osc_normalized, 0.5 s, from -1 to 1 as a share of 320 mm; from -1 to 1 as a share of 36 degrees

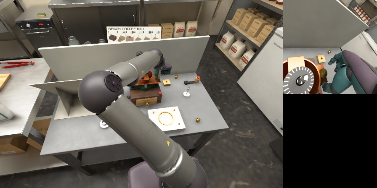R 595 -62 933, 0 -2 -100, 71 -70 1, 36, tips 13 12 123, 18 82 128, 6 45 72, -10 40 62, -22 39 57. Base. Head -9 50. Camera 18 143 1483, 63 -10 -77, -15 -99 0

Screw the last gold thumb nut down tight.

[0.000, 0.000, 0.000, 0.000, 0.000, 0.000, 0.37, 0.001, 0.010, 0.004, -0.005, -0.008, -0.002, 0.000, 0.000, 0.000, 0.000, 0.001, 0.010, 0.000, 0.001, 0.005, 0.000, 0.000, 0.000, 0.000, 0.000]
